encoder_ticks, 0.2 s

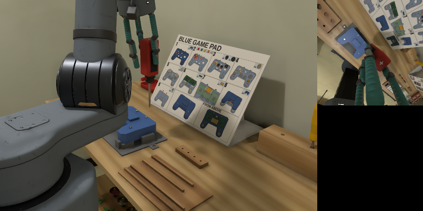R joints 5 -35 13 94 -28 75 -64, 559 145 257, 18 -2 -98, 95 -25 19, 49. Torso joints 695. Base. Camera -113 -379 486, 75 53 -41, 58 -82 0
2110,1645,2200,3121,1725,2906,1321,49,695,0,0,2048

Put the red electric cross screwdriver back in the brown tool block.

2157,1668,2191,3103,1728,2931,1242,10,695,0,0,2048
